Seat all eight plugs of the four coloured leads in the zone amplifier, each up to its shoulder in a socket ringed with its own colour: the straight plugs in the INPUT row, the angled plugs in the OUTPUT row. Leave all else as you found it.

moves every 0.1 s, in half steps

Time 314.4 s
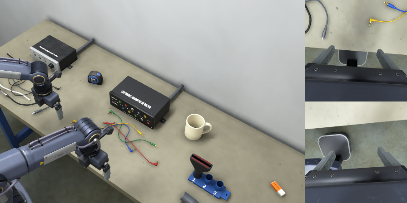C549 R454770397500600500581500442110e399689345 L398782472500600500581500442110e327696455

R498498499500500500460 L498498499
R505502504500494500460 L497494503499504498500
R516510509502482499460 L494490507498512493500
R533520517503464497500 L491480516497524487500
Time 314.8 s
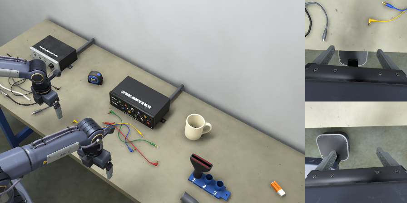C549 R457771398500600501586501450097e401690346 L398781473503600499577497437110e325695456

R552530529505446497460 L489468524497538481500
R566538537505432495460 L487460532496548476500
R574542539506424493460 L486458534499550473500
R576542540507422491460 L486456534502552471500
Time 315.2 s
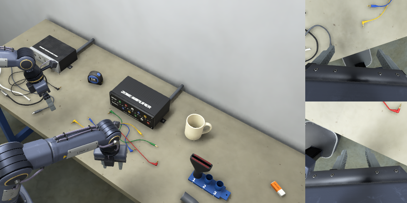C549 R472780406501600505600499499040e412691356 L396773480520598493549484414110e314694460

R576542540507422491471 L485456533504552470500
R574542539505424489500 L486458534504550470500
R576542540505422489500 L486458534507548469500
R574540539505424489500 L486458534511548468500
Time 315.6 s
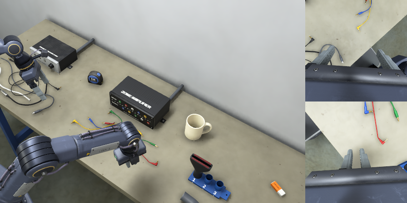C549 R489789415503599511584492554018e426698366 L393764487538591487510482402110e302694463

R576542540504424487500 L484456535514548466500
R571540536504428487500 L485458533515544467500
R565540535504434487500 L487460532515542469500
R553534527503448488500 L489466524514534473500
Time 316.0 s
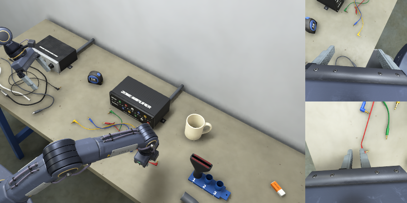C549 R504799423505599515546484588018e440709372 L391755495554582481475494403110e293695464

R534522518502466492500 L491478516512522480500
R516510509502482494500 L493486509507512490500
hold
hold
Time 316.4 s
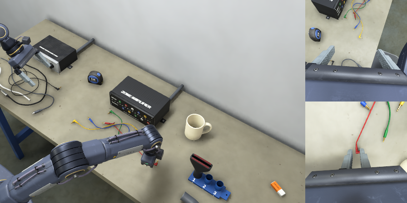C549 R507801424506598517534482592018e444714373 L390753496558579480467500406110e291695465

hold
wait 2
R496496499
L497498497
R496496499
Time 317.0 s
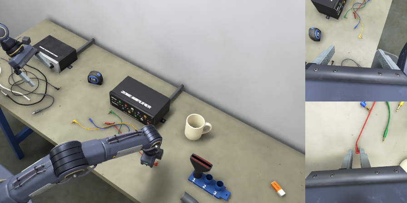C549 R507801424506598517535482592018e443713373 L390753496558579480467500406110e291695465

L496498499
hold
hold
R498502499
R499510502
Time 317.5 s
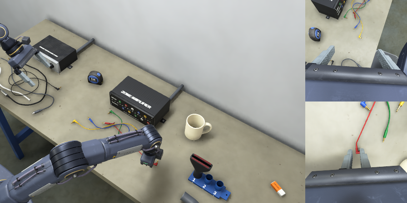C549 R507801424506598517535482592018e443713373 L390753496558579480467500406110e291695465

R501518504
R501522504
R501522504
R499520502
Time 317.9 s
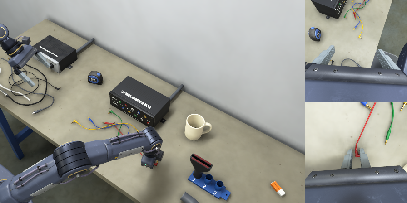C549 R507806426506598517535482592018e445716375 L390753496558579480467500405110e291695465

R499516502
R499512502
hold
R498504499
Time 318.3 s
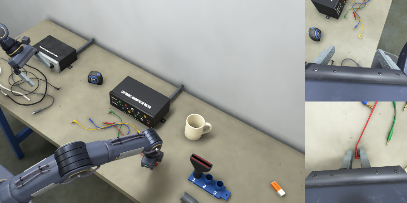C549 R508808426506598516535482592018e446717375 L390753496558579480467500406110e291695465

R498504499500498500482
hold
hold
hold
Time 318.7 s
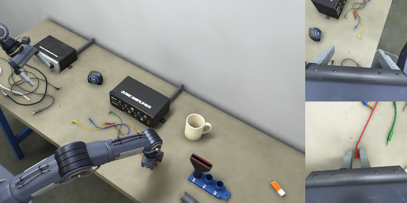C549 R507808426506599516534483592010e446717375 L390753496558579480467500406110e291695465

hold
hold
hold
hold
R499492502
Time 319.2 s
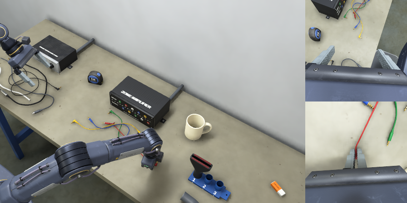C549 R507808426506598516534483592006e446717375 L390753496558579480467500406110e291695465

R496478505501502498500
R490458520497504495500
R481446536494506492500
R473450559491510487500
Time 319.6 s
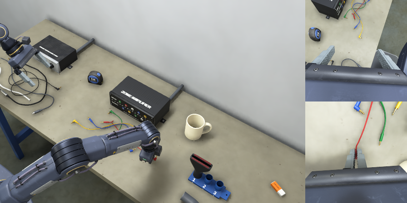C549 R506801430510599514536483592006e443713377 L390753496558579480467500405110e291695465

R464464577488514482500
R458480592488516478500
R459494594488518478500
R459500594489518478500
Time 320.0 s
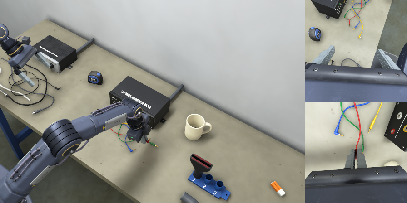C549 R498797449525597503544486588006e435711392 L390753496558579480467500406110e291695465

R463500587491516479500
R473506573493512481500
R489514555495508488500
R502522538
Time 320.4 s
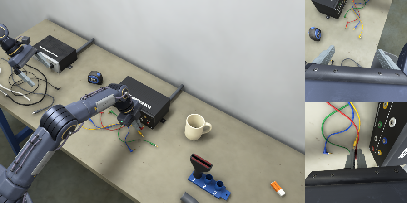C549 R492798465537593495551485585006e430715408 L390753496558579480467500405110e291695465

R510524524501500498500
R511520513
R506512508
R501506502
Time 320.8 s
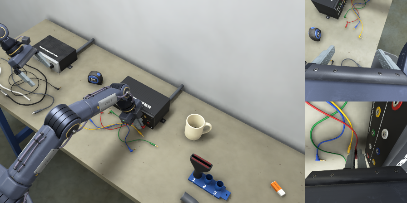C549 R494803469537593495551484585006e431720412 L390753496558579480467500405110e291695465

hold
hold
hold
hold
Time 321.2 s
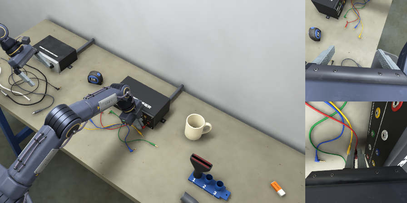C549 R495803470537593495551484585006e431720412 L390753496558579480467500405110e291695465

hold
R501498498
hold
hold
R499498498
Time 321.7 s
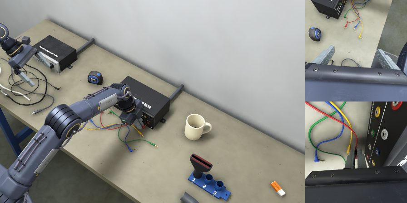C549 R495803469537593495551484585006e432720412 L390753496558579480467500406110e291695465

hold
hold
hold
hold
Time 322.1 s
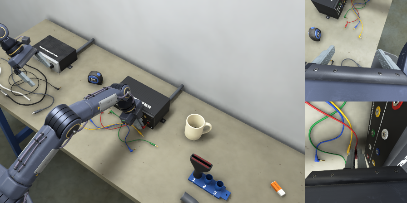C549 R495803469537593495551484585006e432720412 L390753496558579480467500406110e291695465

hold
hold
R502498501
R503500503
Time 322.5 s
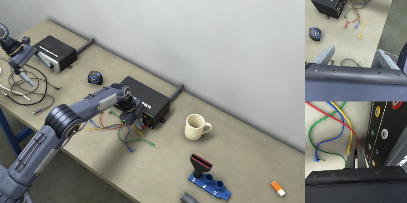C549 R495803470537593495551484585006e432720412 L390753496558579480467500406110e291695465

R505500505
R506500508
R507498510
R506498508501498498500
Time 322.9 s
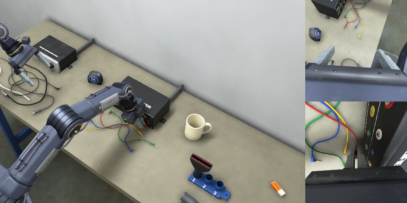C549 R497803471537593495551485585006e432722414 L390753496558579480467500405110e291695465

R504498507
R504498507502496499500
hold
hold
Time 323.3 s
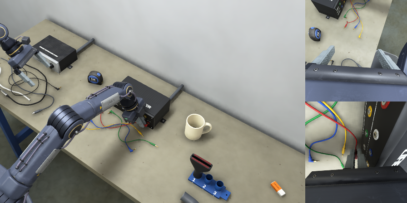C549 R497803472537593495550484585006e433723414 L390753496558579480467500406110e291695465

hold
hold
R500498500500502500500
R499496498500504500510
